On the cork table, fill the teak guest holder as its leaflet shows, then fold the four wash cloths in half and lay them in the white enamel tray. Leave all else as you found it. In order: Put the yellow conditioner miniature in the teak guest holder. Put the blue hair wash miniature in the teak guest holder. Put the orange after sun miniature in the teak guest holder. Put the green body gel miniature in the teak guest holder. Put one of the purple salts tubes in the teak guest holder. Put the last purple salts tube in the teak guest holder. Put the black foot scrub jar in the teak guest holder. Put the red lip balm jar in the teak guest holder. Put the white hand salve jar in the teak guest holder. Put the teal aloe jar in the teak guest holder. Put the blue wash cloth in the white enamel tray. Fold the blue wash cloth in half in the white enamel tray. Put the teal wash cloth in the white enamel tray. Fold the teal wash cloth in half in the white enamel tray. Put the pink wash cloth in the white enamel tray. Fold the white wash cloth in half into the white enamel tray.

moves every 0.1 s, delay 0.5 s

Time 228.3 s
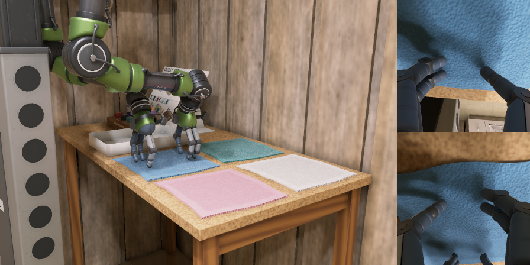C512 R489580549501600499558498419049t500466645i512532646m488532646e429502489 L458580527499600501558501419049t500533645i512467646m488467647e372504575

R499502500 L499503500
R499503500 L499503500
R499503500 Lm500501500
R499503499 Lt500500501i500501501
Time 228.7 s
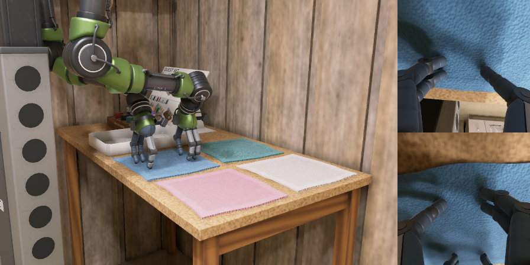C512 R489581549501600499558498419049t500466645i512532646m488532646e429502489 L458581527499600501558501419049t500533645i512467646m488467647e372504575

hold
Rt500500501
Lm500502500
Lt500501500
